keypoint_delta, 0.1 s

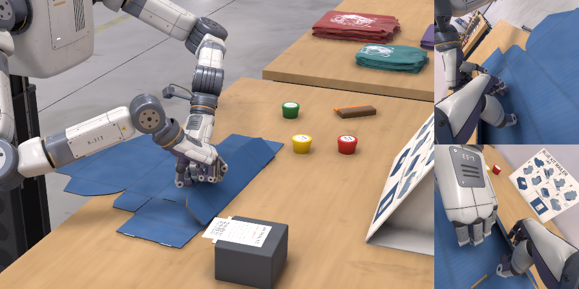R -35 732 1412, 5 100 1, 98 -6 17, 25, tips 16 18 107, 17 72 107, 6 43 74, -10 40 66, -21 39 60. L -60 753 1527, 9 99 -5, 39 1 92, 52, tips 17 -13 124, 21 -81 125, 4 -80 125, -12 -81 122, -28 -83 109. Base. Camera 1571, 0 41 91, 100 0 0

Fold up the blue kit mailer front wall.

R540484506485496501477504488t500500500i501498500m500500500r500500500l500500500 L503519502492501485504500513t497491501i500502501r500500500l500500500 B500500500
